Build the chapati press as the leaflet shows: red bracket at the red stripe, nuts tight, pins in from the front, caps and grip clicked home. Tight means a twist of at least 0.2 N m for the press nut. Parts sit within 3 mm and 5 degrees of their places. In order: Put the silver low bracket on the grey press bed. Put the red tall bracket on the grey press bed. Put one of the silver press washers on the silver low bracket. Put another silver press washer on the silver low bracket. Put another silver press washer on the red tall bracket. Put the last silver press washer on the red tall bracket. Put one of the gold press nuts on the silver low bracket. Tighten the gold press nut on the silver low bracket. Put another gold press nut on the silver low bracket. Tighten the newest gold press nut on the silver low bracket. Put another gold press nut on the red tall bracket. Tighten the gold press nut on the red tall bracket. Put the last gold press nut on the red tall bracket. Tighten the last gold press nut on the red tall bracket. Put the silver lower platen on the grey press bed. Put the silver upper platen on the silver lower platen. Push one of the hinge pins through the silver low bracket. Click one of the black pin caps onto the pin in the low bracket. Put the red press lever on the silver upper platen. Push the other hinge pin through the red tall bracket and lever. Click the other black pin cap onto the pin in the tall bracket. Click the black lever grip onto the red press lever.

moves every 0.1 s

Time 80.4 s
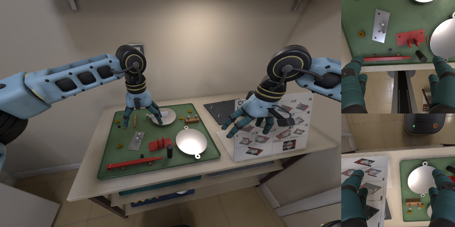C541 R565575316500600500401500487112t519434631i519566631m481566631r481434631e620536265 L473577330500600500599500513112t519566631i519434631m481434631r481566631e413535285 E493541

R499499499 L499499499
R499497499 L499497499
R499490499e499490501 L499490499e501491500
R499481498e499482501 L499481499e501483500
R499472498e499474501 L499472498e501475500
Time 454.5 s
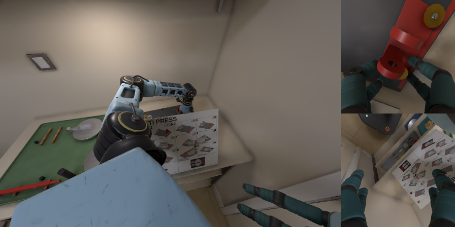C546 R549570250481592534418466546112t519434631i519566631m481566631r481434631e586512159 L524645380500600500575500566031t519524631i519477631m481476631r481525631e459565347 E560546

L516498468
L521499467
L528499485
L532499509t499490499
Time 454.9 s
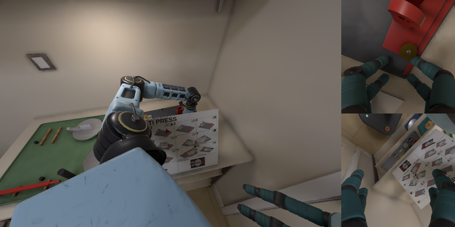C546 R549570250481592534418466546112t519434631i519566631m481566631r481434631e585512159 L530645371499600500575500566034t519526631i519476631m481476631r481525631e461566348 E560546

L518499525t500497500
L496500526t500500501
L483500529t500501500
L478499530t500501500
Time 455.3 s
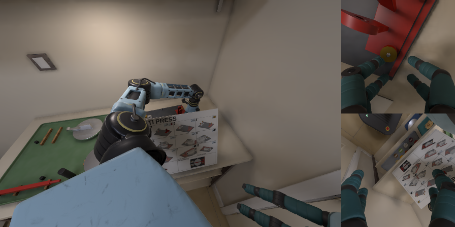C546 R549570250481592534418466546112t519434631i519566631m481566631r481434631e585512160 L533645380499600499575501566039t519524631i519468632m481476631r481525631e466569349 E560546

L470499513i500508499
L466500488i500512498
L481500473i500506499
L503498470i500502500
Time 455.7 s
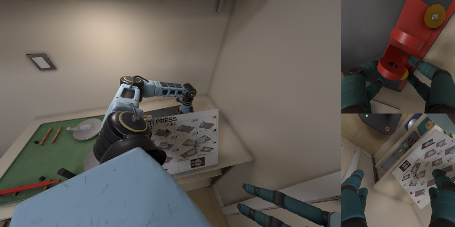C546 R549570250481592534418466546112t519434631i519566631m481566631r481434631e586512159 L524646380500600500575500566032t519524631i519477631m481476631r481525631e459565347 E560546

L517498468i500499500
L521499467
L529500484t499494499
L532498509t499491499
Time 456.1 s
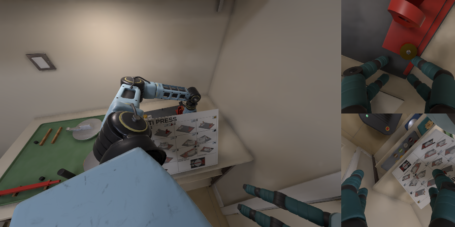C546 R550570250481592534418466546112t519434631i519566631m481566631r481434631e585512159 L530645371499600500575500566035t519527631i519476631m481476631r481525631e461567348 E560546

L518498525t500497500
L495500527
L482500529t500501500
L480499529501499500500
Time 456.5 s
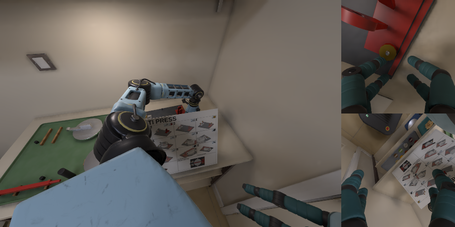C546 R549570250481592534418466546112t519434631i519566631m481566631r481434631e585512160 L533645379500600499575501566037t519524631i519471632m481476631r481525631e466569349 E560546

L483500515502493500500i500506499
L492501491501487499500i500513499
L499501480501481500500i500511498
L502499485500478500500i500508499
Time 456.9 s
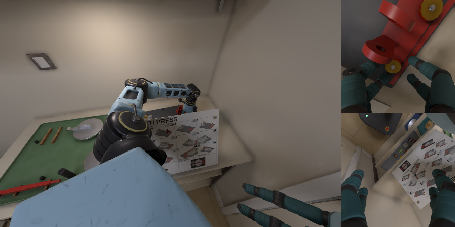C546 R550569250481592534418466546112t519434631i519566631m481566631r481434631e586512159 L530646380500600500566500575033t519524631i519475631m481476631r481525631e464568347 E560546

L503498493500477500500
L502499499500477500500i500501500
L501499502500478500500i500499500
L501500503500479500500i500498500
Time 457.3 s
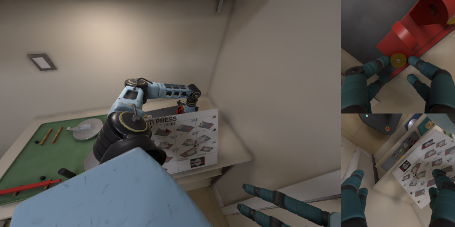C546 R549570250481592534418466546112t519434631i519566631m481566631r481434631e585512160 L531645380500600500544500590029t519524631i519479631m481476631r481525631e464569348 E560546

L501499501500485500500i500497500
hold
hold
hold
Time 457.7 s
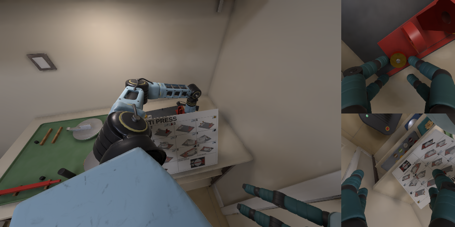C546 R549570250481592534418466546112t519434631i519566631m481566631r481434631e586512159 L531645380500600500532500595032t519524631i519476631m481476631r481525631e464569348 E560546

hold
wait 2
Lt500495500i500504500m500505500r500495500
hold
Lt500495500i500504500m500505500r500495500
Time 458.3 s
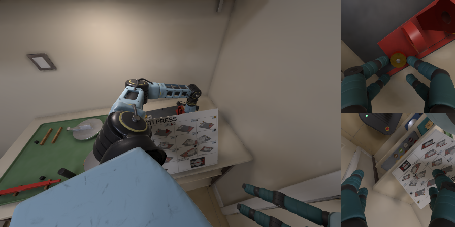C546 R549570250481592534418466546112t519434631i519566631m481566631r481434631e586512159 L531645380500600500532500595027t519521631i519478631m481478631r481522631e465569348 E560546

Lt500499500i500504500m500505500r500495500
L499499499i500504500m500505500r500495500
Li500499500m500505500r500495500
Lm500505500r500495500
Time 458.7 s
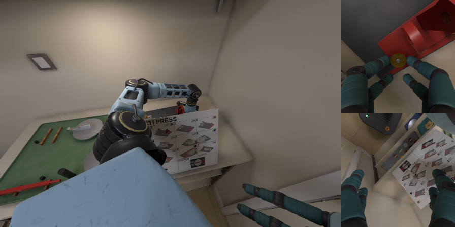C546 R549570250481592534418466546112t519434631i519566631m481566631r481434631e586512160 L531645380500600500532500595025t519521631i519480631m481484631r481516631e464569348 E560546

Lm500505500r500495500
Lm500505500r500495500
Lm500505500r500495500
Lm500505500r500495500
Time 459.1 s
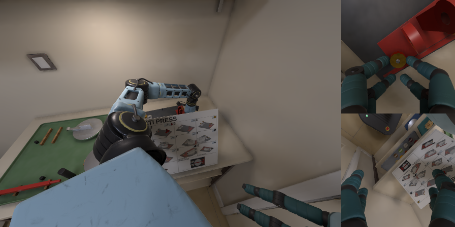C546 R549570250481592534418466546112t519434631i519566631m481566631r481434631e586512159 L531645380500600500532500595026t519521631i519478631m481489631r481511631e464569348 E560546

Lm500505500r500495500
Lm500505500r500495500
Lt500493498i500509497m500508496r500492496
Lt500481493i500527489m500524485r500476485
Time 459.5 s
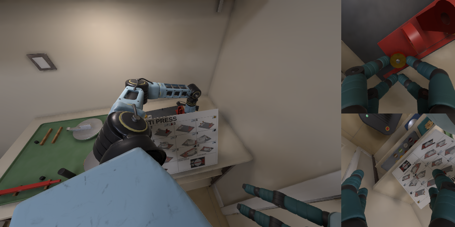C546 R549570250481592534418466546112t519434631i519566631m481566631r481434631e585512159 L531645380500600500532500595023t519519631i519480630m481494631r481506631e464569348 E560546

Lt500472486i500540477m500536471r500464471
Lt500470484i500541473m500537468r500463468
Lt500470484i500541473m500538468r500463468
Lt500471484m500537468
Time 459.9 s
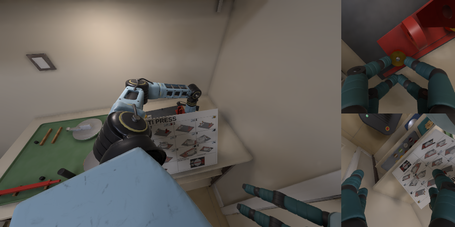C546 R549570250481592534418466546112t519434631i519566631m481566631r481434631e585512159 L531645380500600500532500595017t518516630i519483630m481495630r481505630e464569348 E560546

hold
Lt501473485
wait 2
L495499499500505500500
L495499498500511500500
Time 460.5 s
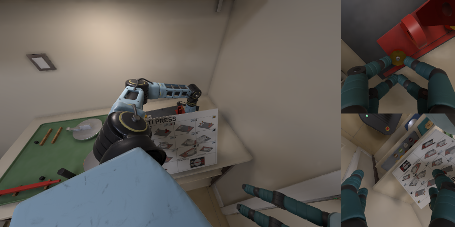C546 R549570250481592534418466546112t519434631i519566631m481566631r481434631e585512159 L531645380500600500535500594016t519516629i519483630m481495630r481505630e464569348 E560546

L494499497500516500500
L494499497500518501500
L493499497501518501500
L493499497501518501500
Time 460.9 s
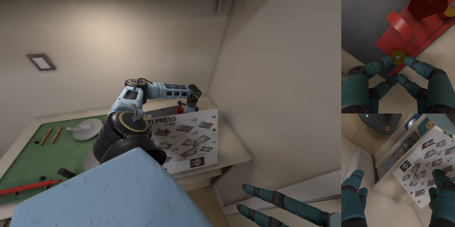C546 R549570250481592534418466546112t519434631i519566631m481566631r481434631e585512160 L531645378500600500553500585015t519516629i519484630m481495630r481505630e463569348 E560546

L492499497501518501500
L492499498500518501500
L491499498500518501500
L491499499500519501500e499496501
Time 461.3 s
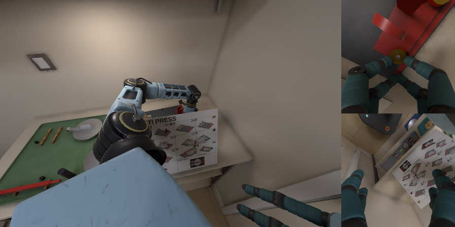C546 R549570250481592534418466546112t519434631i519566631m481566631r481434631e585512160 L530645377500600500569500572015t520516630i519485630m481495630r481505630e462568348 E560546

L491499499500519500500e497494501
L491499499500519500500
L491499499500518500500
L491499500501518501500
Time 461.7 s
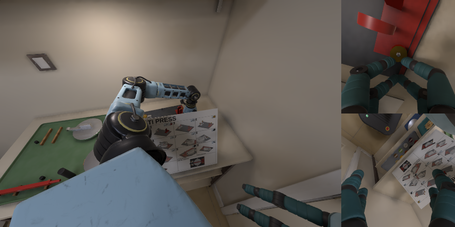C546 R549569250481592534418466546112t519434631i519566631m481566631r481434631e585512160 L530645375501600499583500556002t518510627i519492627m481495630r481505630e461566349 E560546

L489499503501518501500t500477487i500534476
L489499506501518501500i500529479m500538468r500462468
L491500507501518500500t501487493i500526481m500539467r500461467
L492501507501518501500t501489495i500523485m500536472r500464472
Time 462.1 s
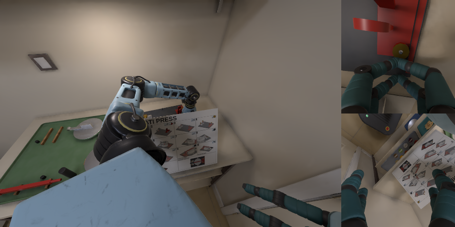C545 R549569251481592534418466546112t519434631i519566631m481566631r481434631e585512161 L528645375500600500593500537000t517503624i519497625m481495630r481505630e461566350 E560546

L492501506501518501500t501488494i500523484m500537470r500463470
L492502506500518500500t501508506i500489505m500501501r500500501
L493502507500518500500t501506506
L493502507500518500500i500490505r500499501
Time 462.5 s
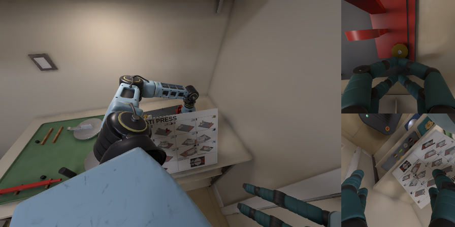C545 R550570251481592534418466546112t519434631i519566631m481566631r481434631e586512161 L527644376500600500598500517000t517506628i519492628m481493632r481507632e459565350 E560546

L493504506500518500500t502502504
L493505505500517500500t502500502i500494503
L494505505500512500500t502499502
Lt502498499i500507498m500511495r500489495
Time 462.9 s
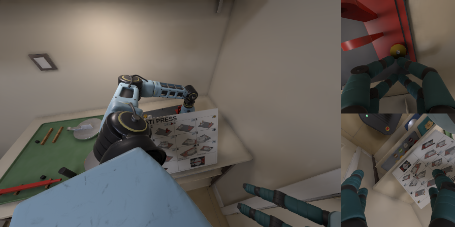C545 R550570251481592534418466546112t519434631i519566631m481566631r481434631e586512161 L526644376501600501600499500003t517505630i519486631m481493632r481507632e458565349 E560546

Lt502497498i500510496m500512494r500488494
Lt502496498i500512496m500514494r500486494
Lt502495498i500512496m500515493r500485493
L497505505t502494497i500512495m500516492r500484492
L499501502500500500500t502493497i500513495m500517491r500483491
Lt502492497i500514494m500518490r500482490
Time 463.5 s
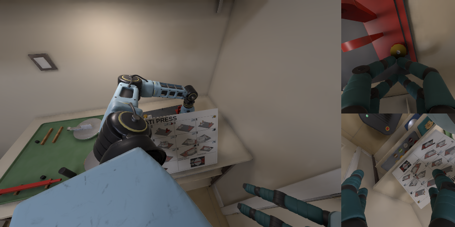C545 R550569251481592534418466546112t519434631i519566631m481566631r481434631e586512161 L526644375501600501600499499000t517505629i519489630m481495632r481505632e458564349 E560546

Lt502491497i500515494m500520490r500480490
Li500516493m500521489r500480489
Lt501491496i500515493m500522488r500478488
Lt501490495i500516492m500523487r500477487
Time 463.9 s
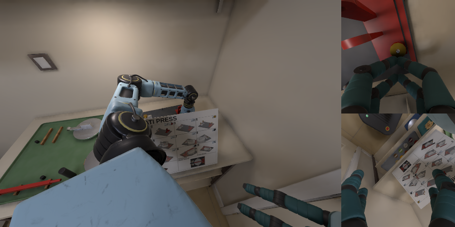C546 R550569251481592534418466546112t519434631i519566631m481566631r481434631e586512161 L526643375501600501600499499000t518504629i519492629m481495632r481505632e458564349 E560546

L499501501i500517491m500523486r500477486
Lt501489494i500518490m500524485r500476485
Lt501489493i500519489m500524484r500476484
Lt501488493m500525483r500475483
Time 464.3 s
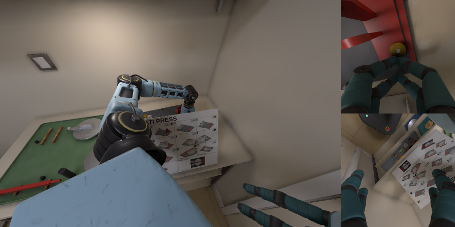C546 R550569250481592534418466546112t519434631i519566631m481566631r481434631e586512160 L526644374501600500600499499000t518504629i519492629m481495631r481505631e458564348 E560546

Li500520488m500525482r500475482
Lt501493496i500514492m500518487r500482487
Lt501507500i500499498m500499496r500501496
Lt500520502i500484502m500481500r500519500
Lt500522503i500480503m500476502r500524502
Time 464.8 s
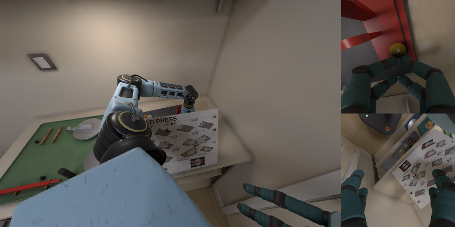C546 R550569250481592534418466546112t519434631i519566631m481566631r481434631e586512160 L526644374501600500600499499011t518515630i519488628m481487630r481513630e458564348 E560546

Lt500517502i500478504m500480502r500520502
Lt500507501i500488502m500490501r500510501
Li500497500
Lt500499500i500501500m500501500r500499500
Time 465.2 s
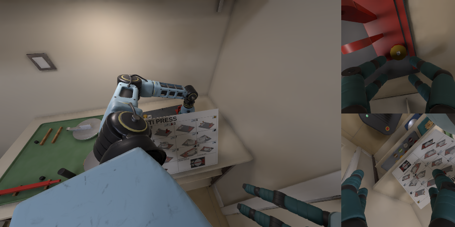C546 R549569250481592534418466546112t519434631i519566631m481566631r481434631e586512159 L526644374501600500600499499037t518526631i519473631m481473631r481527631e458564348 E560546

Li500502500m500501500
Li500502500
L500499499m500501500r500499500
hold
Lm500501500r500499500
hold
Lt500499500i500501500m500501500r500499500
Lm500501500r500499500
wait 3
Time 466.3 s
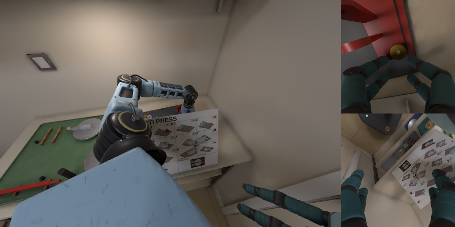C546 R549569250481592534418466546112t519434631i519566631m481566631r481434631e586512160 L526644374501600500600499499033t518524631i519476631m481475631r481525631e458564348 E560546

hold
L499499499
L499499499500500501500
hold
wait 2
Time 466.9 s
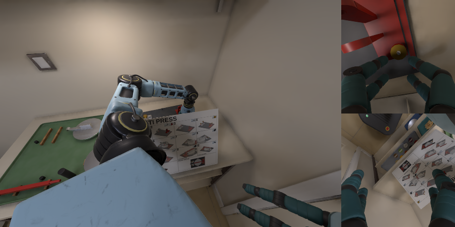C546 R549569250481592534418466546112t519434631i519566631m481566631r481434631e586512159 L526644374500600500600500499033t518524631i519476631m481475631r481525631e458564348 E560546

L499503503500493500500
L499505506500487500500
L500506507500481500500
L502503505500480500500
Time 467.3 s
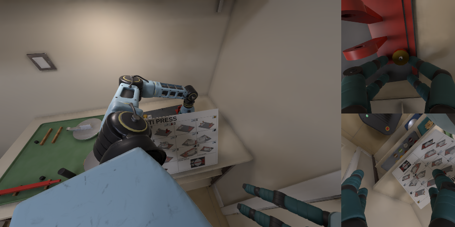C546 R549569250481592534418466546112t519434631i519566631m481566631r481434631e586512159 L526645376500600500599500513033t518524631i519476631m481475631r481525631e459565348 E560546

L503502503500479500500
L503500502500479500500
L503501503501479500500
L503501503501479499500
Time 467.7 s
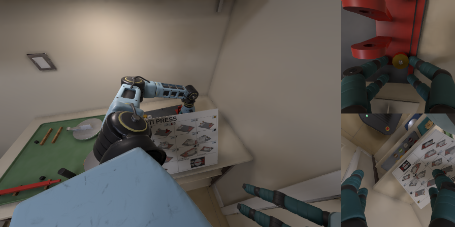C546 R549569250481592534418466546112t519434631i519566631m481566631r481434631e586512160 L527646378499600500593501537033t518525631i519476631m481475631r481525631e461566348 E560546

L503501502500479499500
L503501502500479499500
L504502502500479500500
L506502502500480500500
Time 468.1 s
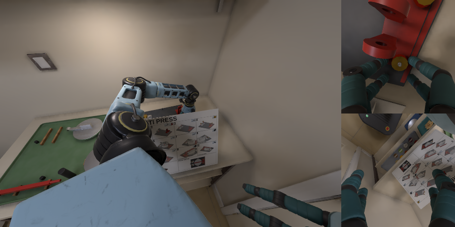C546 R550569250481592534418466546112t519434631i519566631m481566631r481434631e586512160 L528646379500600500581500558032t518524631i519476631m481475631r481525631e462567348 E560546

L519502499500486499500
L528502498
L517502501
L497502509
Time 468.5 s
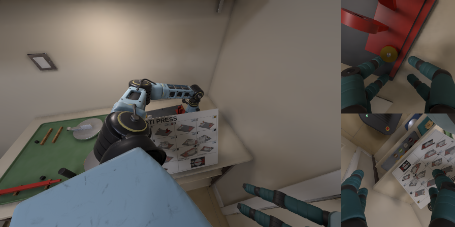C546 R550569250481592534418466546112t519434631i519566631m481566631r481434631e586512160 L534646380500600500575501566038t518524631i519471631m481475631r481525631e468570349 E560546

L484502522i500505500
L479503529i500507500
L470503515i500510499
L466503489i500513499
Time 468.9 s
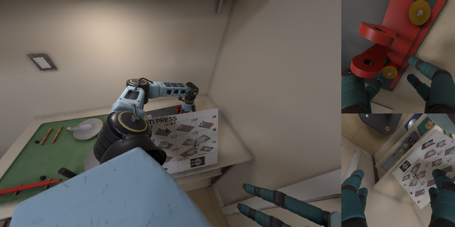C546 R550569250481592534418466546112t519434631i519566631m481566631r481434631e586512160 L527646385500600500575500566032t518524631i519476631m481475631r481525631e465569349 E560546

L480503474501501500500i500508499
L501502471
L513502468t500494498i500502500m500504499r500496499
L517501467t500483496i500515495m500520494r500481494
